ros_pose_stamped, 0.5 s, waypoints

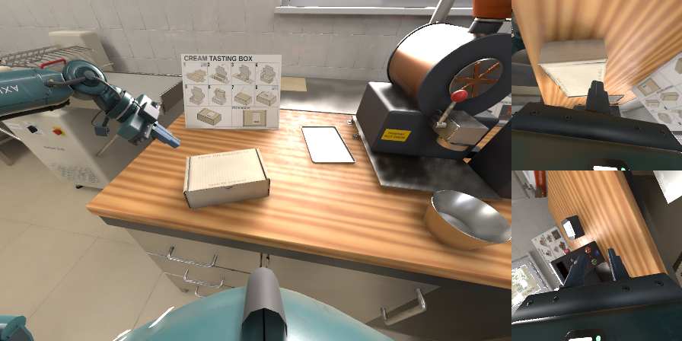R 211 -720 196, 63 -43 -65, -54 36 -76, 40. L 534 236 150, 23 -52 -82, 97 6 24, 0. Base. Head 2 42. Camera 112 2 440, 74 2 -68, 3 -100 0
right_pose: {position: {x: 0.2111, y: -0.7197, z: 0.1961}, orientation: {x: -0.428, y: 0.800, z: -0.373, w: 0.195}}
right_gripper: {position: 0.0400}
left_pose: {position: {x: 0.5339, y: 0.2365, z: 0.1496}, orientation: {x: 0.679, y: 0.671, z: -0.106, w: 0.280}}
left_gripper: {position: 0.0000}
base: {forward: 0.0000, left: 0.0000, turn_left: 0.000}
head: {pan: 0.031, tilt: 0.742}

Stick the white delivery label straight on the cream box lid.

right_pose: {position: {x: 0.2113, y: -0.7195, z: 0.1961}, orientation: {x: -0.428, y: 0.800, z: -0.373, w: 0.195}}
left_pose: {position: {x: 0.5343, y: 0.2365, z: 0.1493}, orientation: {x: 0.679, y: 0.671, z: -0.107, w: 0.279}}
base: {forward: 0.0094, left: -0.0695, turn_left: 0.115}
